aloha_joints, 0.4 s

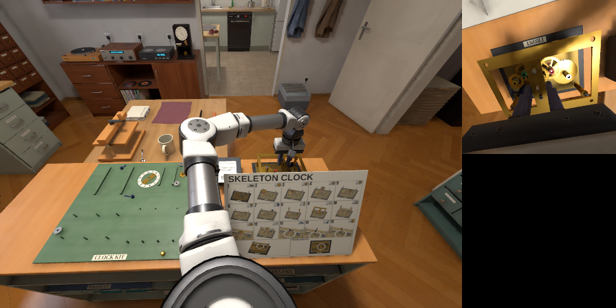R joints -17 94 100 86 85 80 112, 760 -246 92, 0 0 -100, 0 100 0, 28. Torso joints 670. Base. Camera 251 -3 663, 70 -2 -71, -3 -100 0
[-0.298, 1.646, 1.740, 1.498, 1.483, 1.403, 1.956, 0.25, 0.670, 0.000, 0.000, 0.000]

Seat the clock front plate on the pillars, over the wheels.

[-0.295, 1.634, 1.753, 1.495, 1.495, 1.393, 1.956, 0.00, 0.670, 0.000, 0.000, 0.000]
